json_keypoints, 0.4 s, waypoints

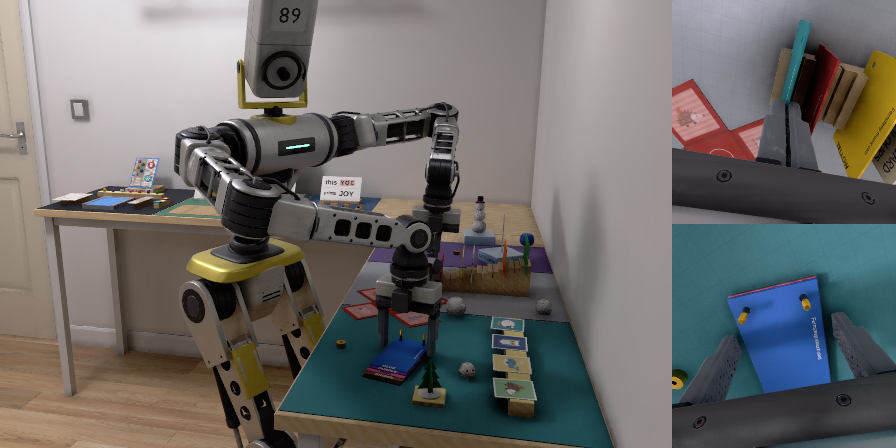R 474 -101 21, 0 0 -100, 98 21 0, 82. L 318 247 74, -4 -2 -100, 89 45 -5, 1. Base. Camera 1053 -1014 512, -62 75 -24, 77 63 0
{"right": {"points": [473.3, -100.1, 141.1, 423.7, -111.3, 21.1, 523.4, -89.9, 21.2]}, "left": {"points": [322.9, 248.8, 193.9, 327.0, 251.5, 73.6, 308.3, 242.0, 74.6]}, "base": [0.0, 0.0, 0.000]}

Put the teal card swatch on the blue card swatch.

{"right": {"points": [472.4, -100.3, 162.2, 422.7, -110.9, 42.1, 522.4, -89.6, 42.3]}, "left": {"points": [324.0, 248.7, 211.8, 327.7, 251.3, 91.5, 309.9, 242.2, 92.4]}, "base": [-0.2, 0.0, 0.000]}
